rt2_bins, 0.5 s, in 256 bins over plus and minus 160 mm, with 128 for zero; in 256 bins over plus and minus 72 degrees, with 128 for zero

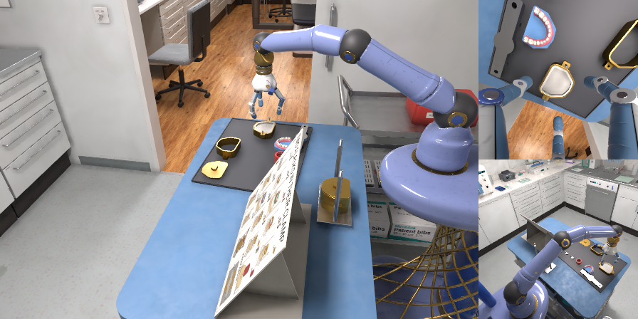R 638 -194 115, -1 -1 -100, 100 -9 -1, 91, tips 0 -54 147, 46 26 147, -46 26 147. Base. Camera 437 1065 779, 19 -80 -57, -98 -21 -4

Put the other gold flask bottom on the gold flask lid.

0 135 119 97 128 128 128 91 128 128 128 128 128 128 128 128 128 128 128 128
